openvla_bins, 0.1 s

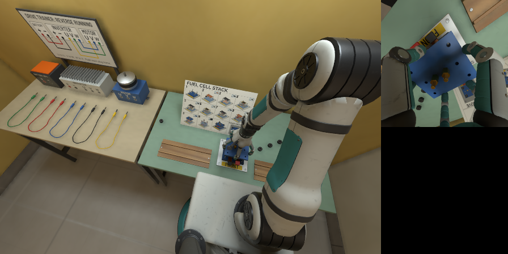R 260 108 869, 0 52 86, 25 -83 50, 109, tips 0 -69 147, 65 -23 147, 34 48 147, -34 49 147, -72 -26 147. Base. Camera 909, 0 -51 -86

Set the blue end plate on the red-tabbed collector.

128 129 129 128 128 128 152 128 128 128 128 128 128 128 128 128 128 128 128 128 128 128 128 128 128
